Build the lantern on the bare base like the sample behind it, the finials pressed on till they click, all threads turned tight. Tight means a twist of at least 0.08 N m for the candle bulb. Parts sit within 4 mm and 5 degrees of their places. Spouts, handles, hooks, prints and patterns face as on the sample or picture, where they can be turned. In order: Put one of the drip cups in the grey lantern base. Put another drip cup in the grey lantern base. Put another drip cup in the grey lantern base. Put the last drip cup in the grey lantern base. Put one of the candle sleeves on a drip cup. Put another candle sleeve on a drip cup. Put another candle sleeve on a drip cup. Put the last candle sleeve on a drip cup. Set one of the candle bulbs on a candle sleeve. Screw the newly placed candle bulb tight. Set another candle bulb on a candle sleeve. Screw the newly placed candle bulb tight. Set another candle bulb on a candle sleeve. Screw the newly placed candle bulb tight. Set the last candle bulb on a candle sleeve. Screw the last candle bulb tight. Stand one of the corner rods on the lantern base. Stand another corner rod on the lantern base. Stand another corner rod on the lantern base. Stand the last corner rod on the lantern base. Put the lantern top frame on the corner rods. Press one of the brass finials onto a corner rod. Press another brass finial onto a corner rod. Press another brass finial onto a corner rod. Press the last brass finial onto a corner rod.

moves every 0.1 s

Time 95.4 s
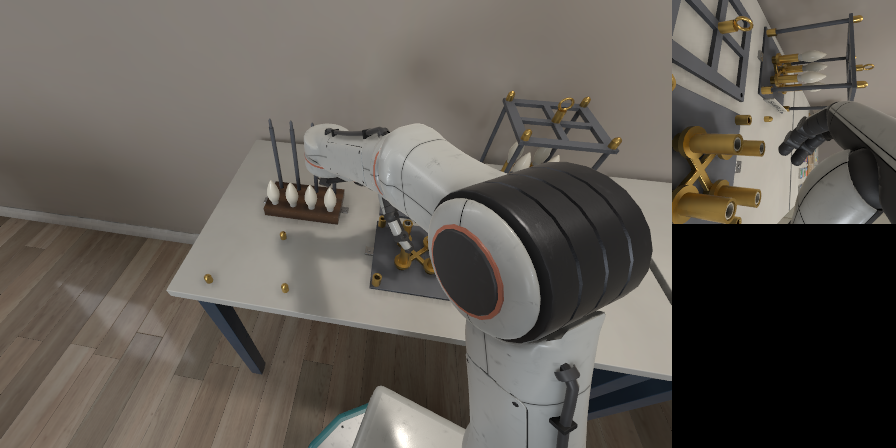C549 R553631365550570449576494565101t522505677i533629678m509627678r486557594l470555585e534543285 E527549

R473485518505500504500t500512500i500488500m500488500
R472490518507500506500t500511500i500487500m500488500
R472494519509500508500t500510500i500488500m500488500
R472497519510499509500t500510500i500488500m500488500
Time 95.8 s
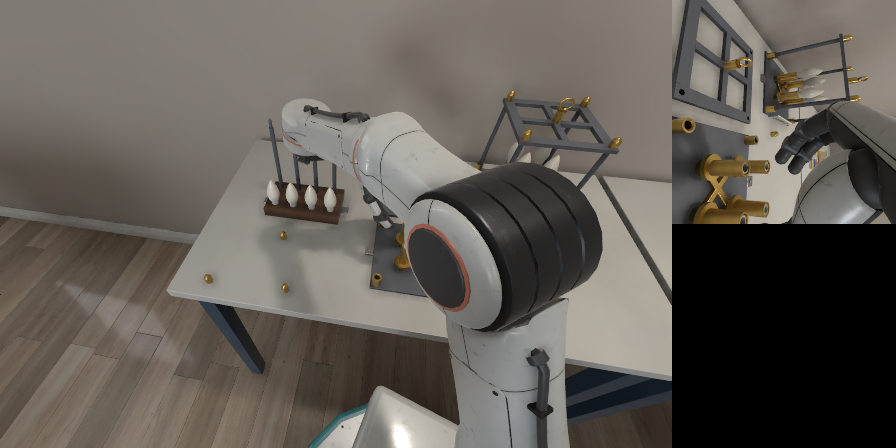C549 R540627374544578456576493564071t522520677i533613678m509611678r486557594l470555585e531545288 E527549

R472499519511499510500t500509500i500488500m500488500
R472499519512499511500t500509500i500489500m500495500
R472499519513499511500t500508500i500495500m500496500
R472499519513499511500t500503500i500497500
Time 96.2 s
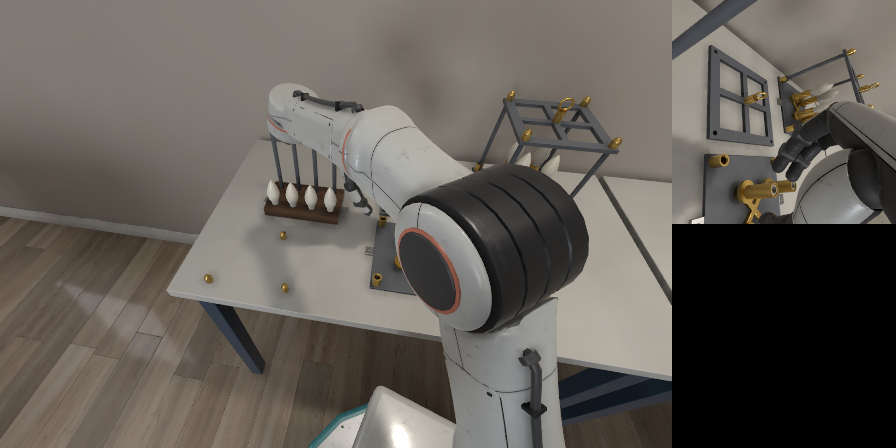C549 R527628384532590471576494564048t522531677i533600678m509601678r486557594l470555585e529546288 E527549

R473500519513499511500t500503500
R473500519513500511500i500497500m500499500r500500499l500500499
R473501519512500511500t499500500i501500500r499500500l501500500
R473502519511499510500t500501500l501500500
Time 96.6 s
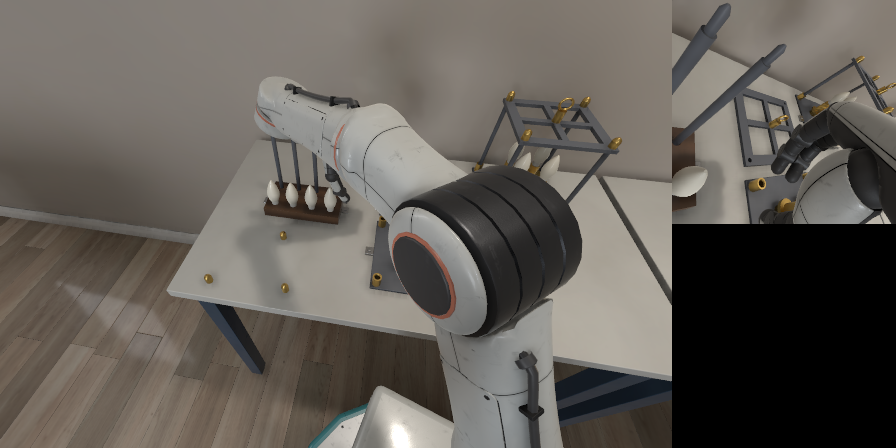C549 R514629394518598487577494564044t521533677i533598678m509599678r486557594l470555584e528546287 E527549

R472502520511499509500i500501500l500500501
R473503519510499509500
R476507517508499507500r501500500
R483507512505500505500
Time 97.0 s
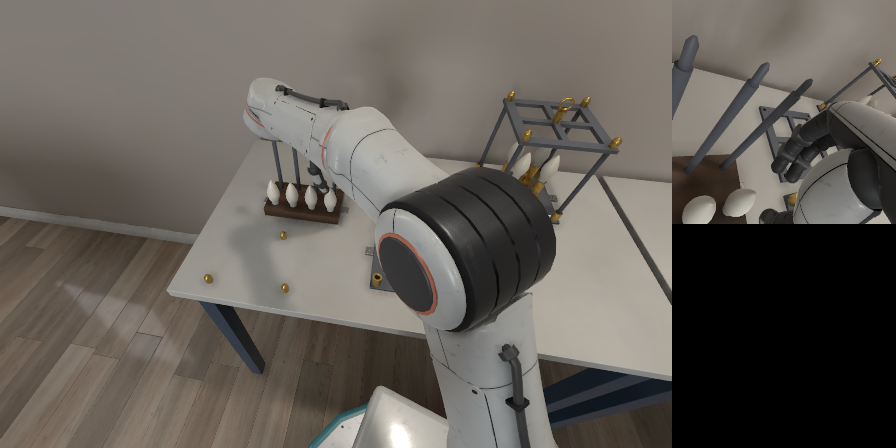C549 R503630402508600499576494564044t521534677i534599678m509599678r485557594l469555585e526548289 E527549

R491504506503500503500l501500500
hold
hold
R501499499
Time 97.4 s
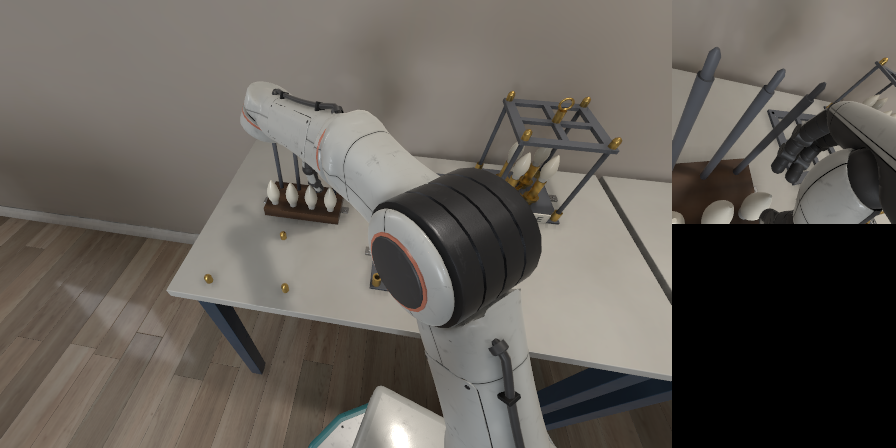C549 R499632405505600503577495564044t521534677i533599678m509599678r486557594l470555585e525549290 E527549

R501502499
R501510498
R501518498501500500500
R501523498
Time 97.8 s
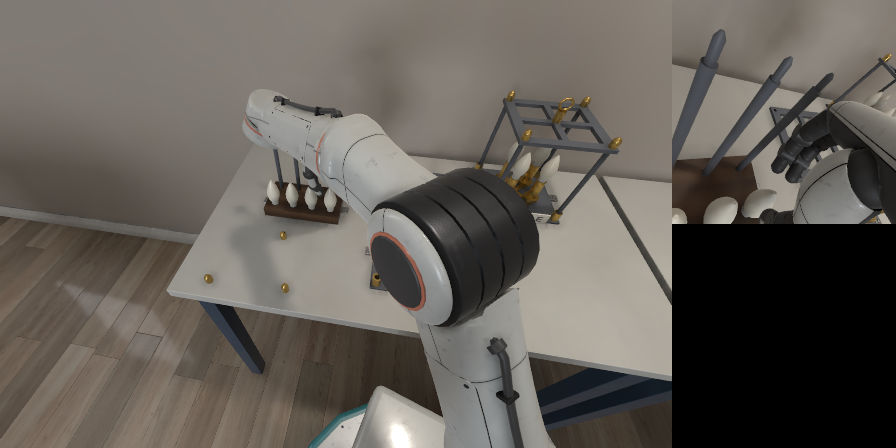C549 R499637405505600503577494564044t521534677i533599678m509599678r486557594l470555585e525549290 E527549

R501523499
R501521499
R500515499
R500507499
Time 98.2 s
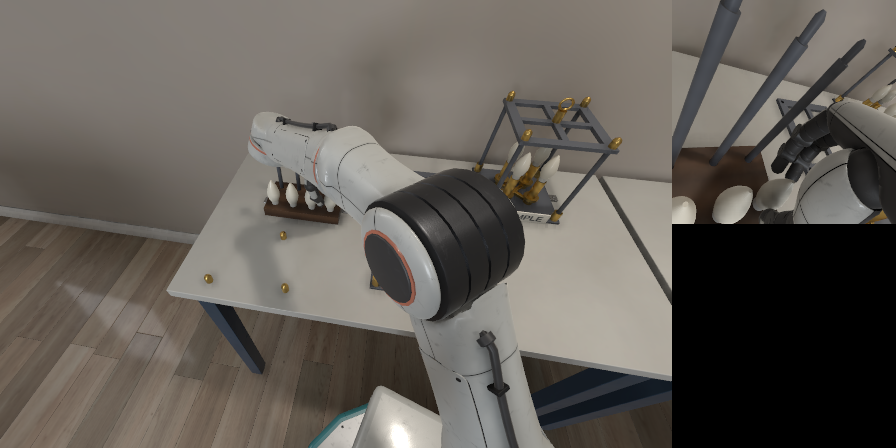C549 R499646405505600504577494564044t521534677i533599678m509599678r486557594l470555585e524551292 E527549

hold
R501498499
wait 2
R500500499t500501500i500499500
Rt500505500i500495500m500496500
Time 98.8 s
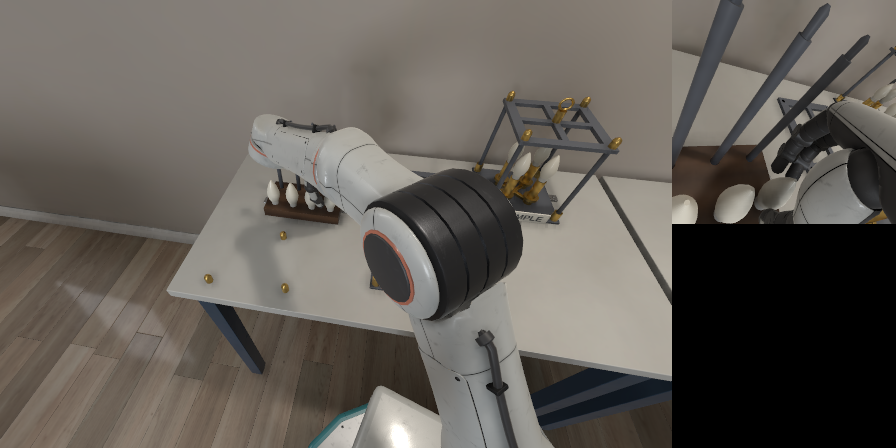C549 R499646405505600504577494564044t521534677i533599678m509599678r486557594l470555585e524551292 E527549

R501500499
Rt500505500i500495500m500495500
Rt500504500i500495500m500496500
Rt500504500i500495500m500496500
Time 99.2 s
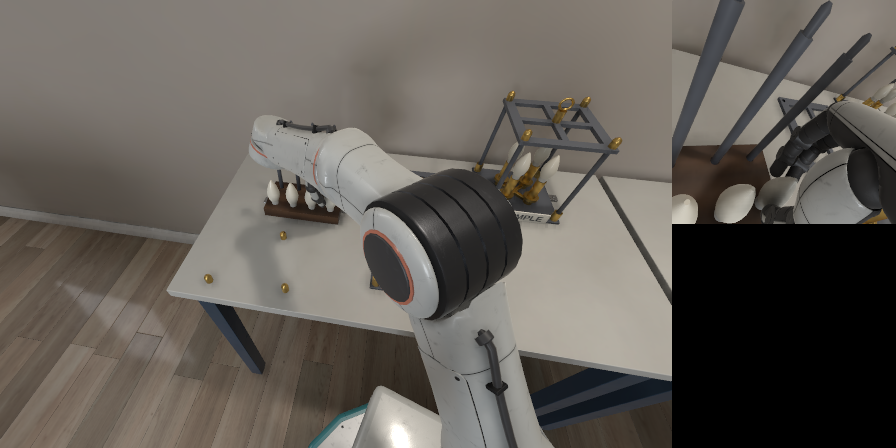C549 R499647405505600504577494564032t522540677i534592678m509593678r486557594l470555585e524551292 E527549

Rt500504500i500495500m500495500
Rt500499500i500499500m500496500
Rm500495500
Rm500495500
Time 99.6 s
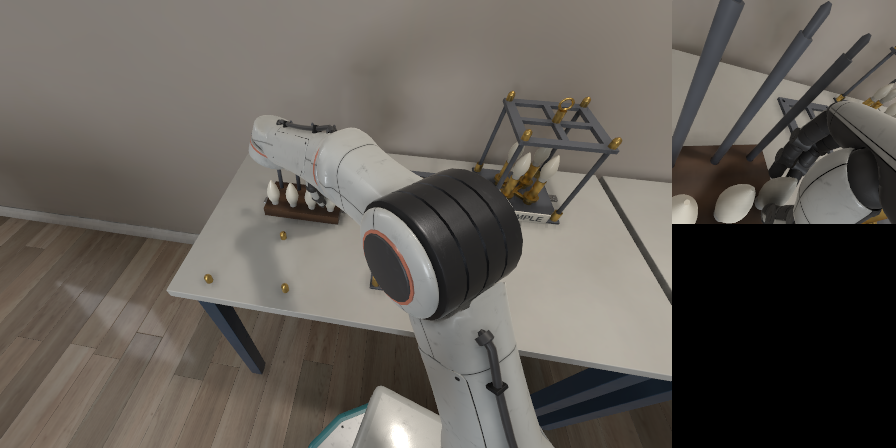C549 R499647405505600504577494564028t521540677i534590678m509588678r486557594l470555585e524551292 E527549

Rt500503500i500498500m501500500
Rt500508498i500496499m500500499r500500498l500500498
R500498499t500512497i499495498m500498498r500500496l501500496
R500492499m499496498r500500496
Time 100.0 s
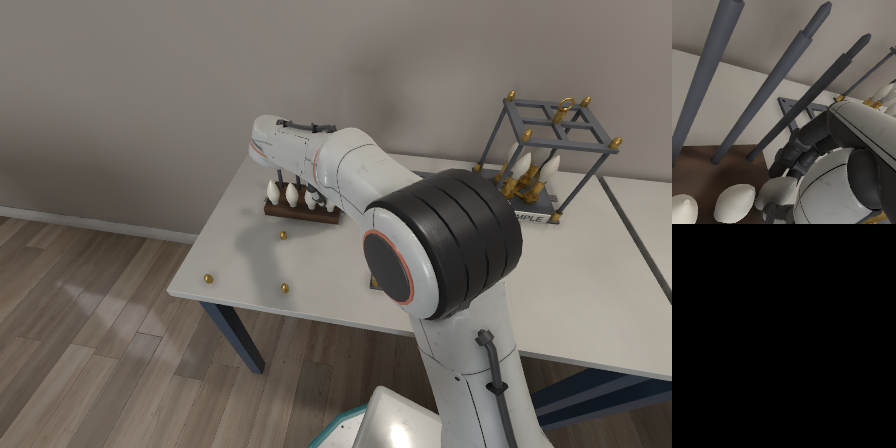C549 R499647405505600504577494564026t521542677i534589678m509588678r486557593l470555584e524551292 E527549

R501483498499499500500i499494498m500495498r499500496l501501496
R505472494494497500500r499500496l501501496
R510465489488494500500t501510498r500500496
R516462483482489502500r500501496l500501497
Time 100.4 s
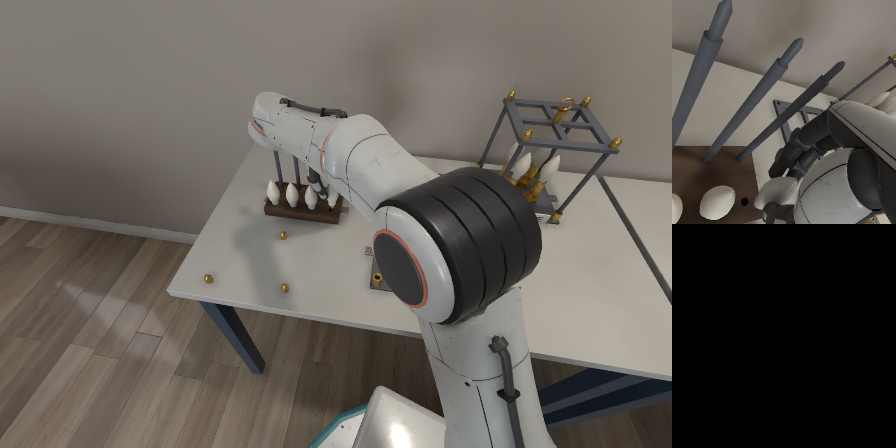C549 R501638403505600498574498567025t521542676i534589678m509588677r486557587l470556579e526549290 E527549

R520464479477485504500t502513497i499493499m499494498r500501496l500501497
R525467478476481506500t502515496i499493498r500501496l500501497
R527471478476478509500r500501496l500501497
R529475478479477512500i499492498m500493498
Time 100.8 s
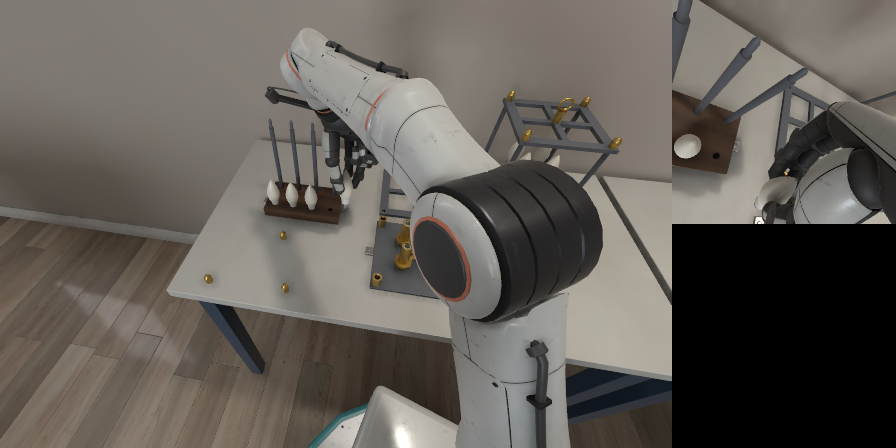C549 R509623393503594467556526579024t522543676i534589678m509587677r486558583l470558575e534546290 E527549

R531478479483474515500r499502498l500501498
R533479477486472517500
R537482476492471519500
R538485475497470520500r500502499
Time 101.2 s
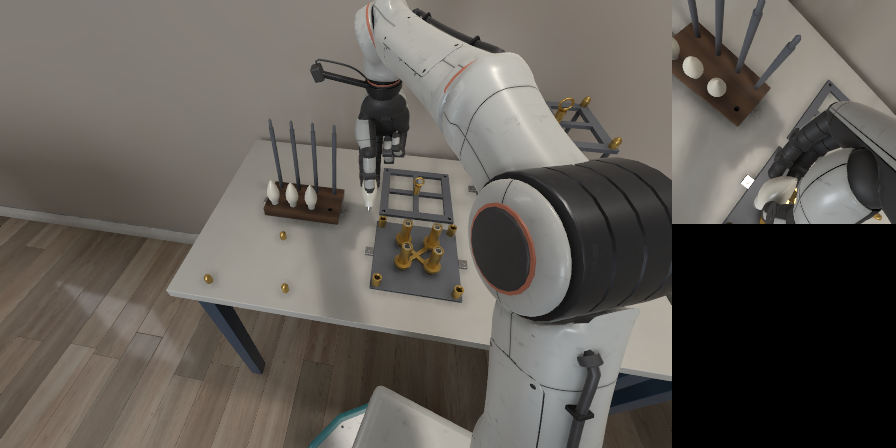C549 R522614382501584446513554583024t522543676i534589678m509587678r486560580l469559572e544542286 E527549

R540488473503470519500
R540492473509472518500
R541495472514474517500
R541501472518476514500
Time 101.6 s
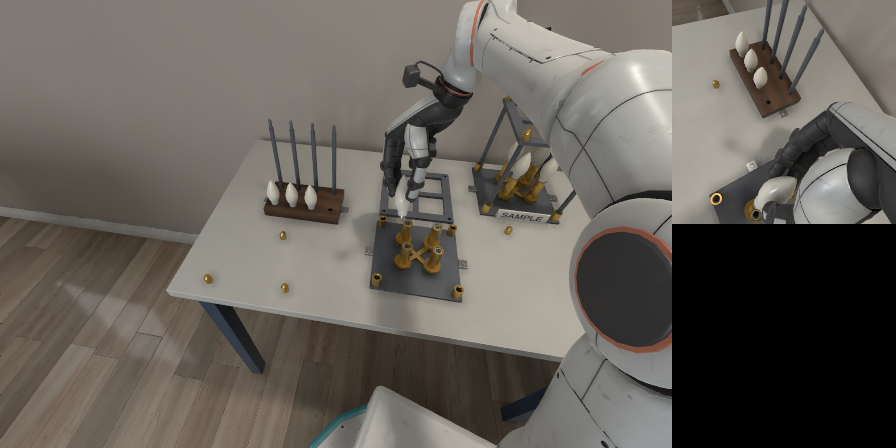C549 R541610370500590456456539581024t522543676i534589678m509587678r486561580l469559572e553535271 E527549

R539506472520479511500
R538513472521481508500
R536520473522484505500
R531526476521487503500
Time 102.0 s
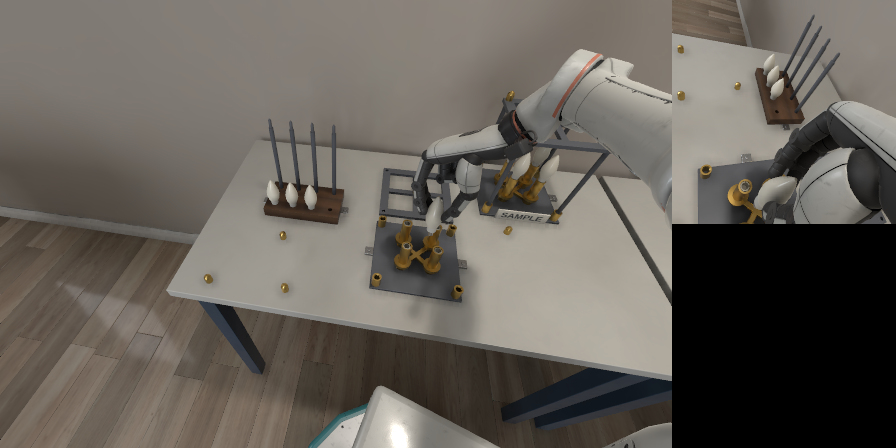C549 R557616360496599487430507571024t522543676i534589678m509587678r486561580l469559572e554532253 E527549

R521527483516491501500
R511523491510494499500t501511497i499493498m500495498
R504513496t501510498i499494498m500496498
hold
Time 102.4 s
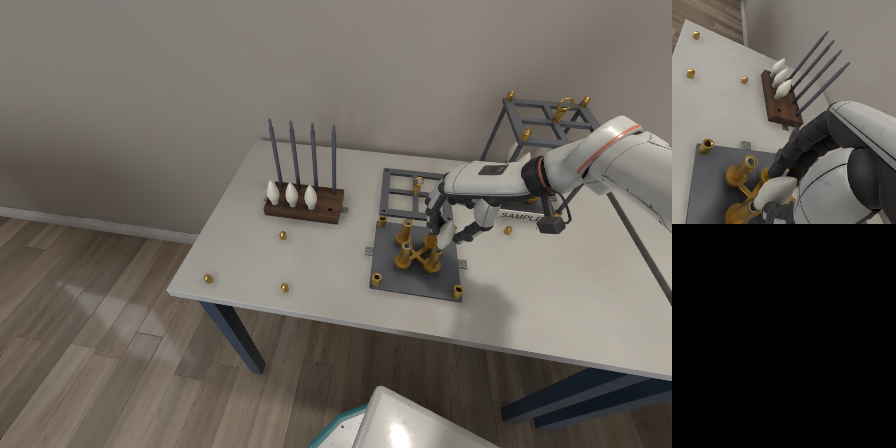C549 R563626357496600504424494564024t522542676i534588678m509587678r486561580l469559572e552531248 E527549

hold
hold
hold
hold
R500499500501500500500
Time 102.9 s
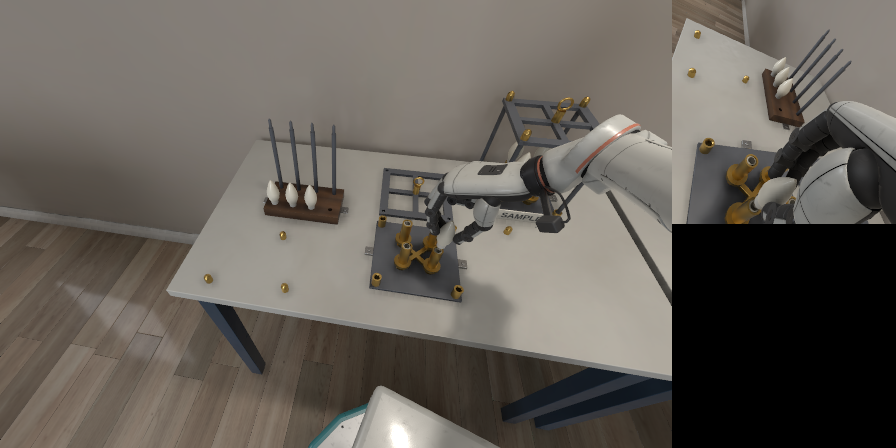C549 R563626357497600503424495564025t522542677i534588678m509587677r486561580l469559572e553531248 E527549

hold
hold
R500501500
R500503500499500499500
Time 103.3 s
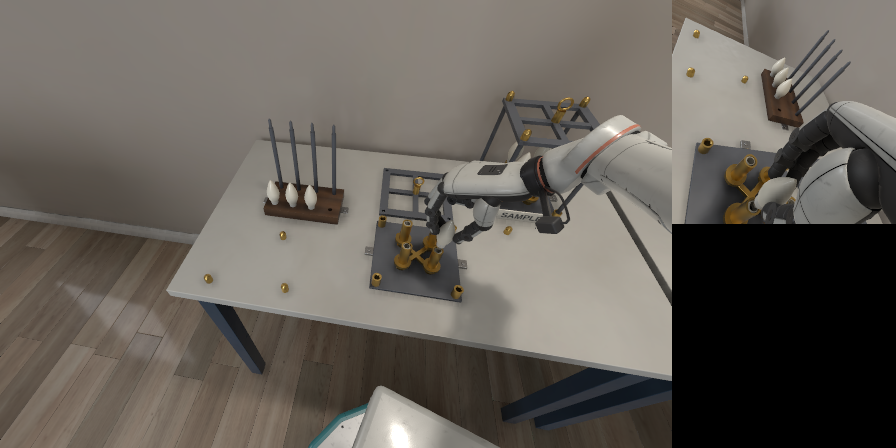C549 R563626357497600504424495564025t522542677i534588678m509587677r486561580l469559572e553531248 E527549

R500505499
R500505499
R500505499
R501504499
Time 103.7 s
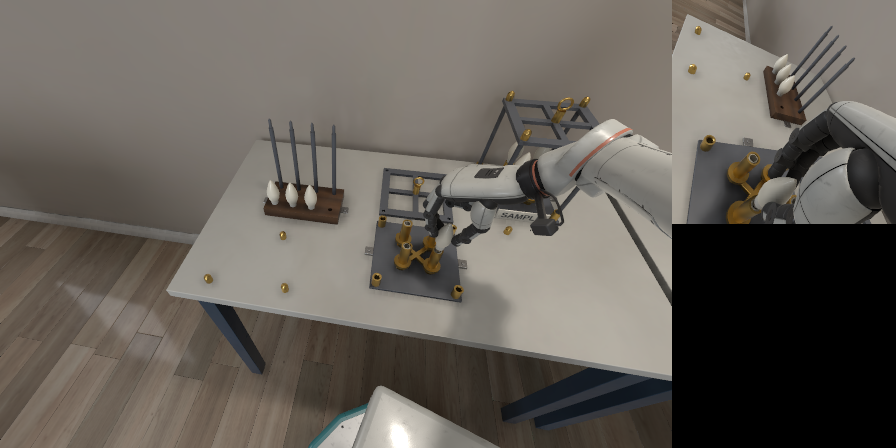C549 R563628357497600503424496565025t522542677i534588678m509587677r486561580l469559572e553531249 E527549

R501502499
hold
R500500499
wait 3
R500500499500516500500
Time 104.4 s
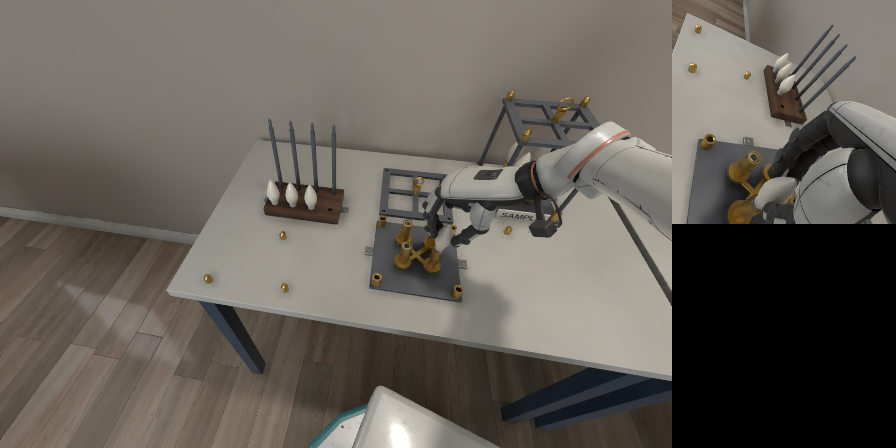C549 R563629357498600503424496564025t522542677i534589678m509587677r486561580l469559572e553532249 E527549

R500500498500533500500
R500500498501535500500t501513497
R500500498501531500500t502514496i498492498m499494498
R500500498500528499500t502515496m499493498
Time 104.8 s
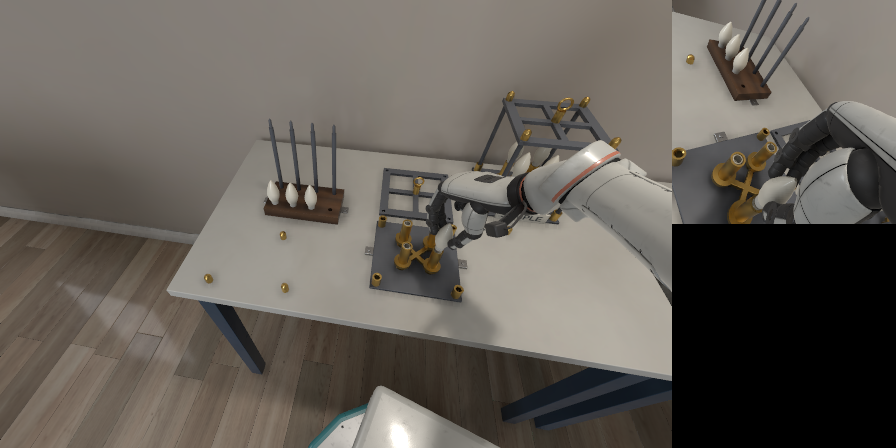C549 R563629357498600503462496592024t521543677i534589678m509588677r486561580l469559572e547532235 E527549

R499500498500525499500
R499500499501523499500
R500500499501520499500m500493497
R500500499500518499500
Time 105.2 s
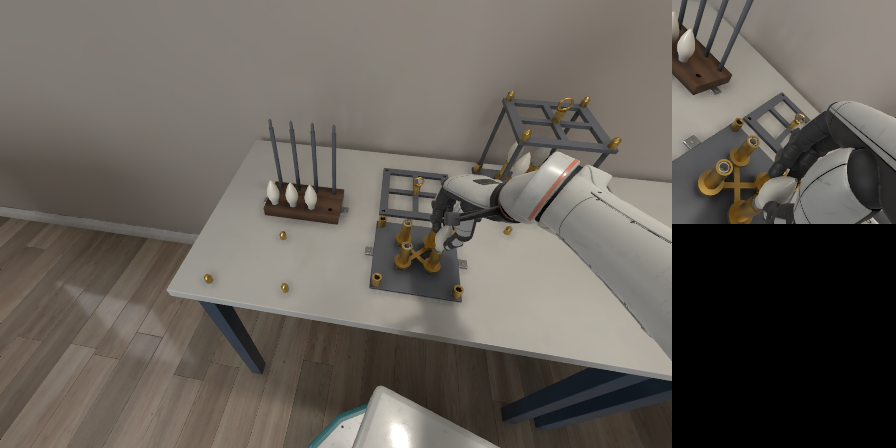C549 R563629357500600504492496600024t521543676i534589678m508587678r486561580l469559572e546533226 E527549

R500500499500517499500
R499500499500516500500
R499500499500517500500
R500500499500518499500
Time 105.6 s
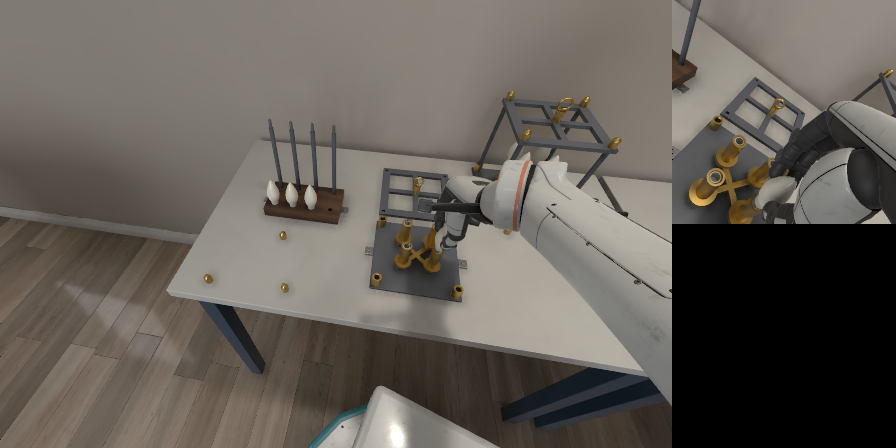C549 R563629357501600504518496598024t521543676i534589678m508587677r486561580l469559572e548534223 E527549

R500500499500518499500
R499500499500520500500
R499500500499522500500
R500500500499527499500
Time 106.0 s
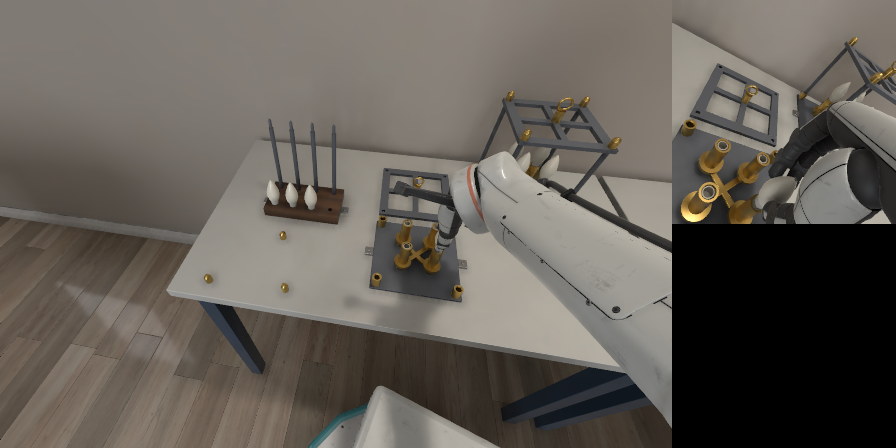C549 R562629357502600504549496587024t521543676i534589678m508588677r486561580l469559572e551534225 E527549

R500500500499532499500
R499500500500537500500
R499500501499539500500
R500500501499541500500
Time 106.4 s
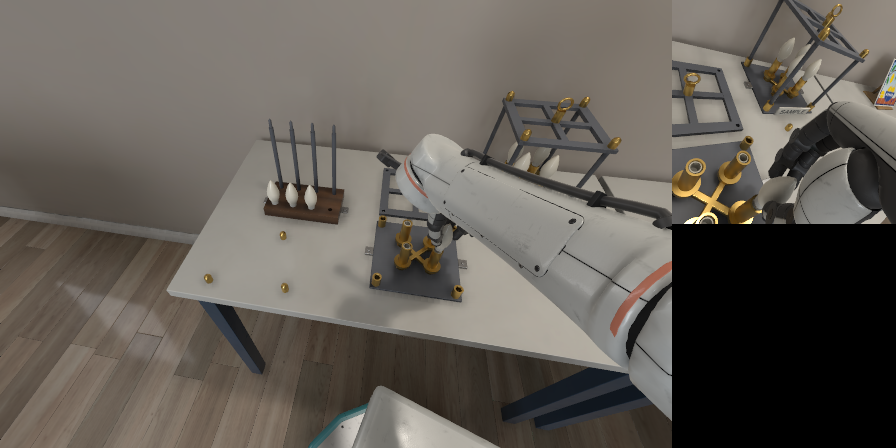C549 R562629357503600503583496556024t522543677i534589678m508587677r486561580l469559572e552532239 E527549

R500500501499543500500
R500500501498546500500
R500500501498548500500
R501500501498550501500
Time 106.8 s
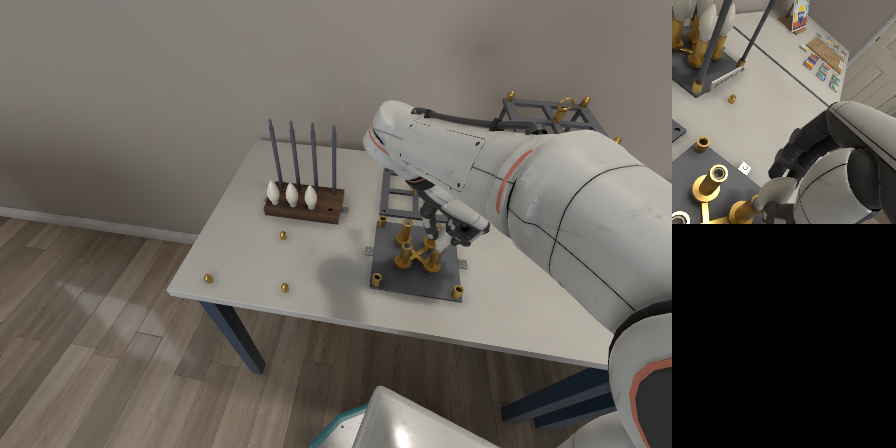C549 R562629357504600501600496493024t521543677i534588678m508587677r486561580l469559572e547533262 E527549

R501500501499552501500
R501500501499553501500
R502500501499555501500
R502500501499556502500
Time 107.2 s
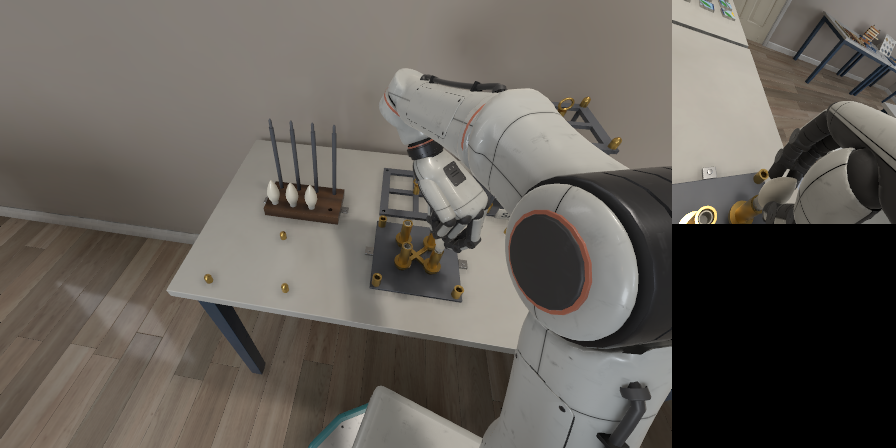C549 R563629357503600497556496417024t521543677i533588678m508587677r486561580l469559572e547541284 E527549

R502500500500556502500
R502500500500542502500
R501500500500519502500
R501500500500504501500
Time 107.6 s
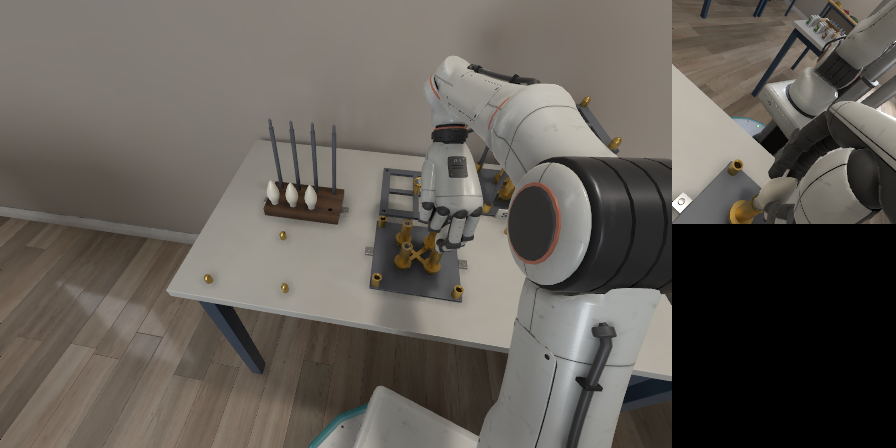C549 R563629357501600496500496400024t520543676i533589678m508587677r486561580l469559572e553545292 E527549

hold
hold
R501499499m500494498
R501497499t501507499i499496499m500497499
R501495499t500500499i500501500m500501500
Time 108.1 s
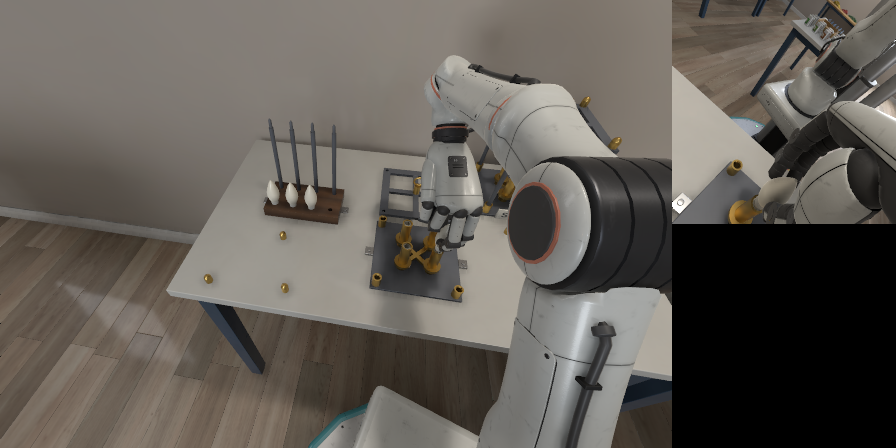C549 R563629357500600496500496400025t521542677i533589678m508588678r486561580l469559572e553545292 E527549

R501492499t500499500
R501489499501496501500t500498500i500502500m500502500
R500492498503476501500
R499495497505455501500t500499500i500502500m500502500r500499501l500499501
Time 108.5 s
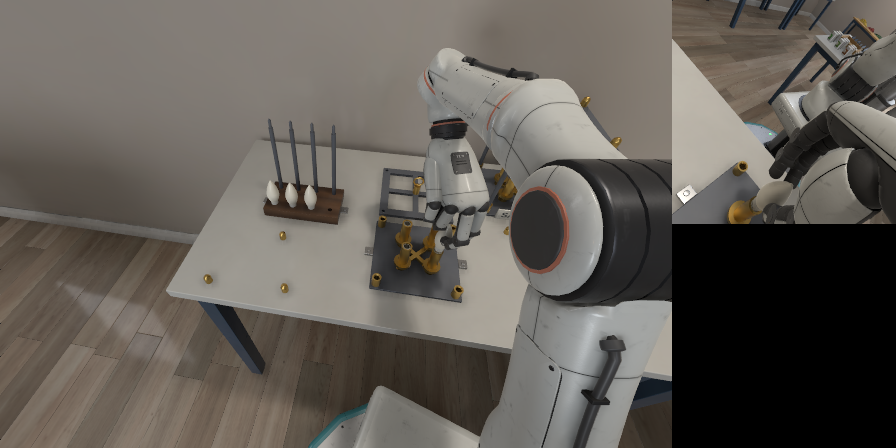C549 R563626357500600499524499403029t520541677i533591678m508590678r486561580l469559572e552544289 E527549

R499495497505446502500r500496504l501498505
R500495497505444503500r500497509l500498504
R501496498504445503500t501501500m500501500r500498508l501498508
R501496498504447503500
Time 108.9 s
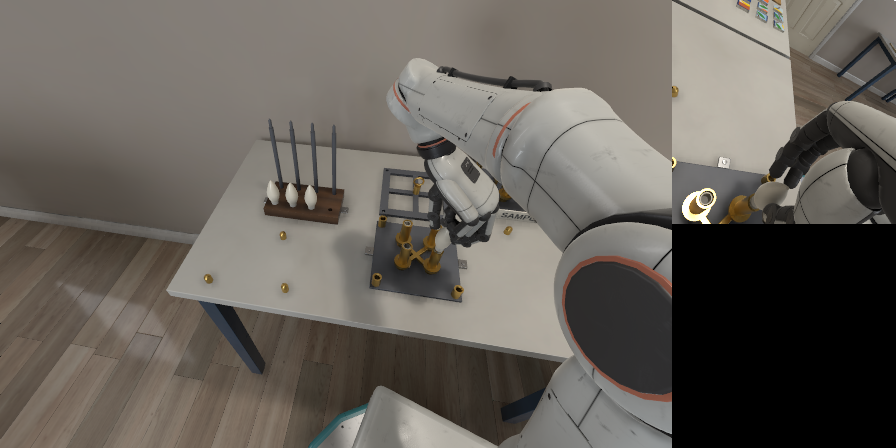C549 R563624357494600503583506444029t521541676i533592678m508591678r486557588l469556578e548535270 E527549

R501497499502446502500r500500503l501500504
R500498499501445501500r500500503l501500503
R500499499501446500500r500500503
R500499498502449500500r500500503l500500502
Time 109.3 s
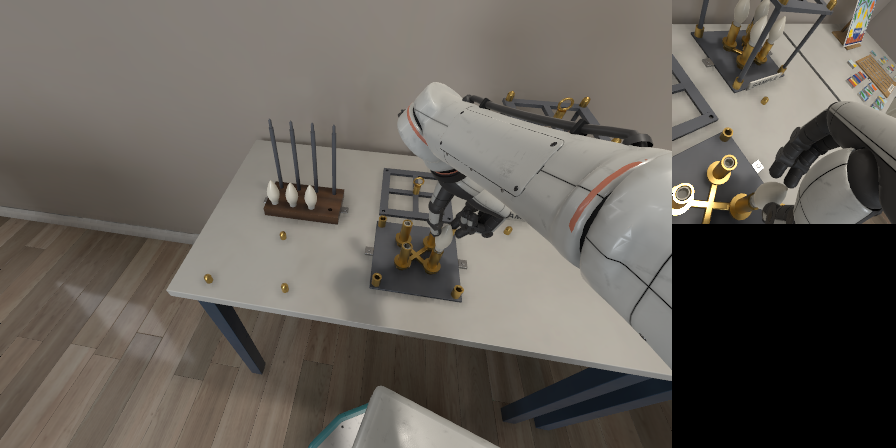C549 R563624357492600496594509532029t521542677i533592678m508592678r486557592l470556583e550531248 E527549

R500499498502452500500
R500499499502457500500l500500501
R500499499501461500500
R500499499501467500500
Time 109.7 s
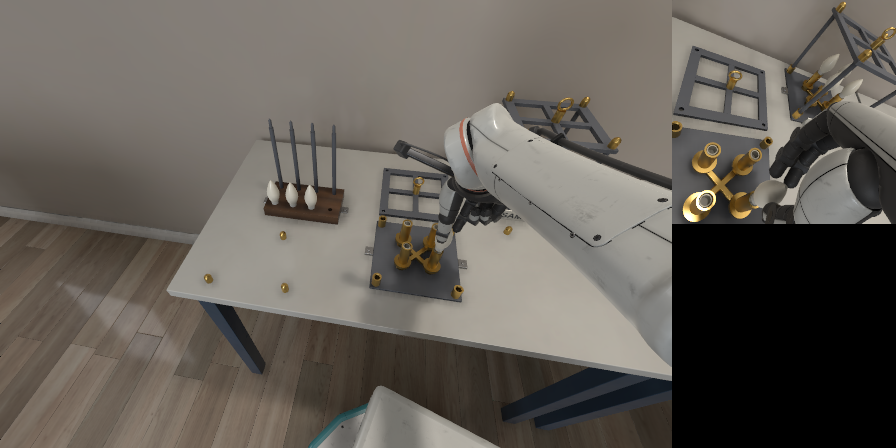C549 R562624357496600491557509581029t521542677i533592678m508592678r486557593l470556584e551532233 E527549

R500499500502471501500
R501499500502473501500
R501499499501474501500
R500499499501475501500
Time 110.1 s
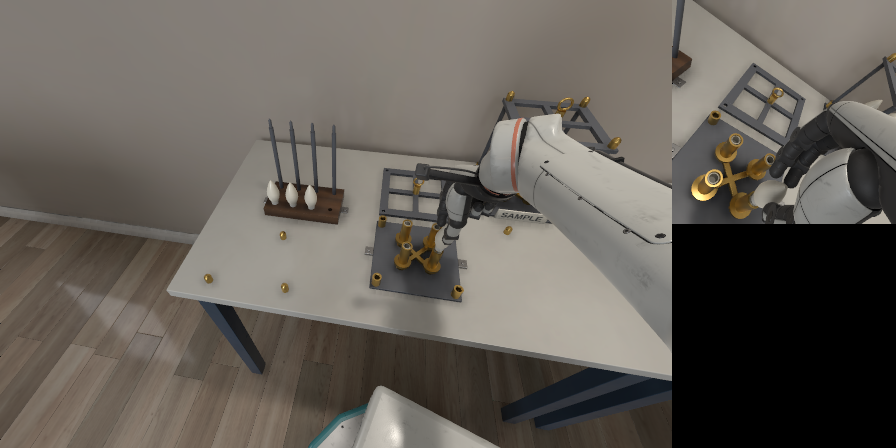C549 R562624357499600491520509598029t521542677i533592678m508592678r486557594l470556585e549533230 E527549

R500499500501476501500
R501500500501476501500
R501500500501475501500
R500500499500475501500
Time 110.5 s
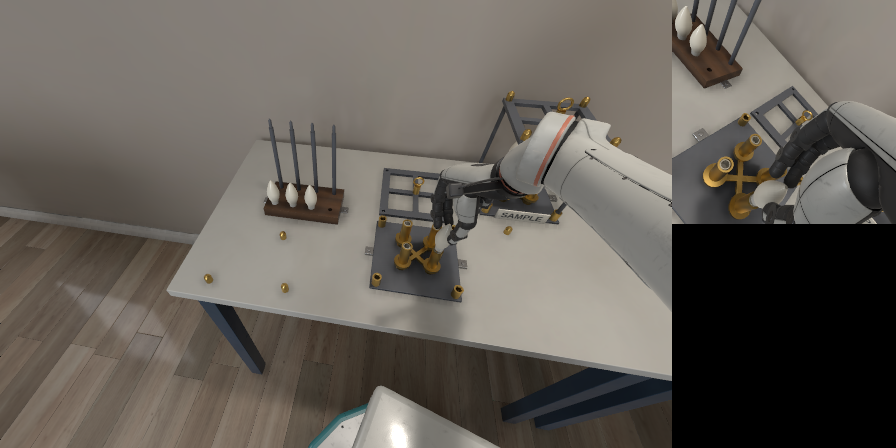C549 R563624357503600492483509598029t521542677i533592678m508592678r486557594l470556585e548532233 E527549

R500499500500473501500
R500500500500471501500
R501500500500469501500
R501500499500466501500
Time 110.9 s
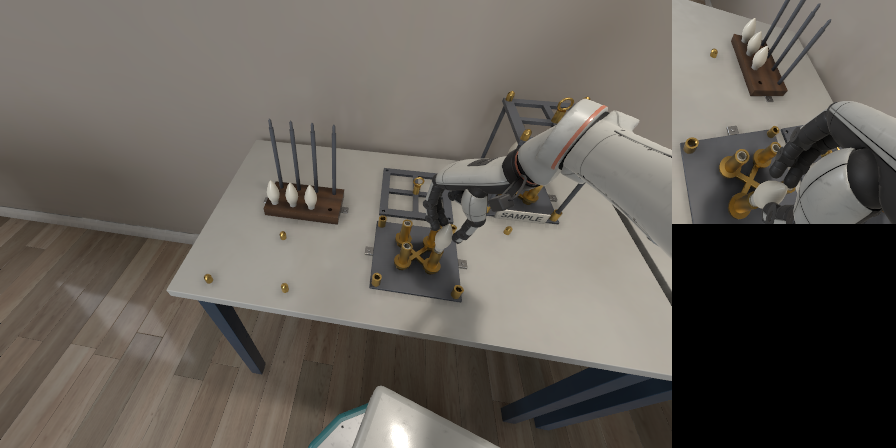C549 R563624357507600494442509581029t521542677i533592678m508592678r486557594l470556585e550531241 E527549

R500500499499463501500
R500500500499459501500
R500500500499456501500
R501500499498453501500
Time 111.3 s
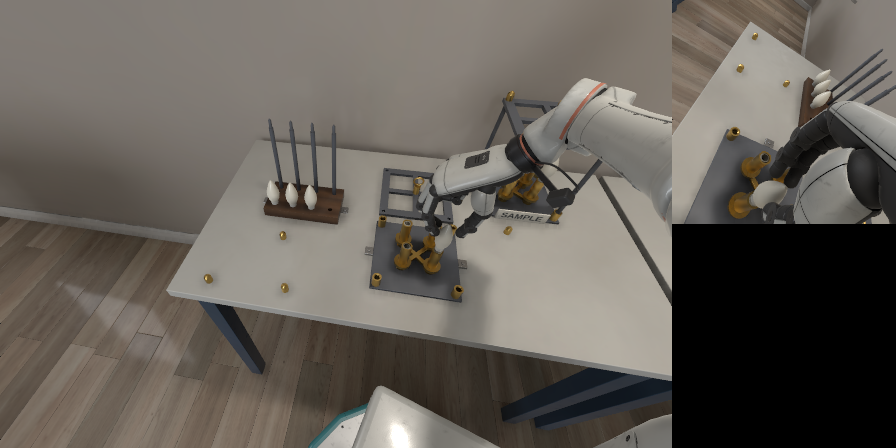C549 R563624357510600499405510530029t521542677i533592678m508592678r486557594l470556585e555532256 E527549

R501500499498451501500
R500500500498463501500
R500500500498484501500
hold
